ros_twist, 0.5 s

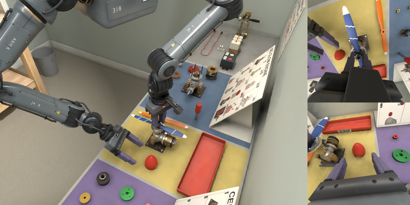R 351 -216 56, 70 42 -58, 51 -86 0, 76. L 337 -87 132, 0 0 -100, 8 100 0, 26. Base. Camera 759 -510 838, -52 48 -71, 67 74 2

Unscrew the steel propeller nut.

right_twist: {linear: {x: 0.000, y: 0.000, z: 0.000}, angular: {x: 0.00, y: 0.00, z: 0.00}}
right_gripper: {position: 0.076}
left_twist: {linear: {x: 0.000, y: 0.000, z: 0.000}, angular: {x: 0.00, y: 0.00, z: -1.91}}
left_gripper: {position: 0.026}
cmd_vel: {linear: {x: 0.000, y: 0.000}, angular: {z: 0.000}}
